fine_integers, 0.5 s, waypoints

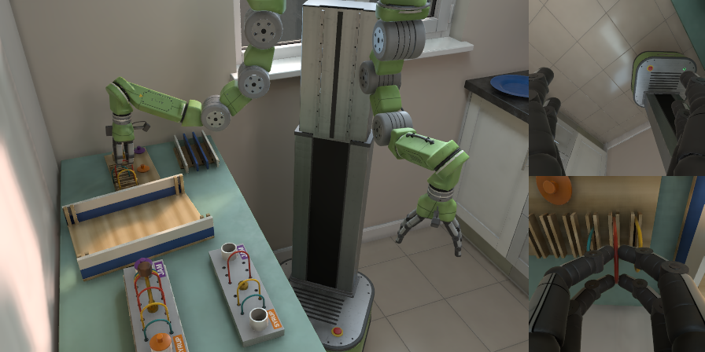R 288 -637 115, 10 -9 -99, 69 72 0, 1, tips 18 -9 147, 18 9 146, -18 8 147, -18 -10 147. L 371 377 127, 0 0 -100, 0 -100 0, 126, tips 18 74 147, 18 -74 147, -18 -74 147, -18 74 147. Base. Camera 1428 335 974, -78 -31 -55, -36 93 -1
28832,-63702,11457,11287,27945,-764,143,1837,-892,14680,1842,851,14649,-1842,766,14705,-1842,-967,14654,37072,37714,12731,-31404,8,27,12610,1843,7401,14657,1842,-7409,14653,-1842,-7409,14653,-1842,7409,14653,0,0,0

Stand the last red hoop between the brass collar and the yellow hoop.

28586,-64045,14204,11293,27943,-763,0,1837,-206,14326,1842,-110,14221,-1842,-187,14258,-1842,11,14194,37085,37698,12734,-31411,8,10,12610,1843,7402,14656,1842,-7410,14652,-1842,-7410,14652,-1842,7410,14652,-15,-4,-2
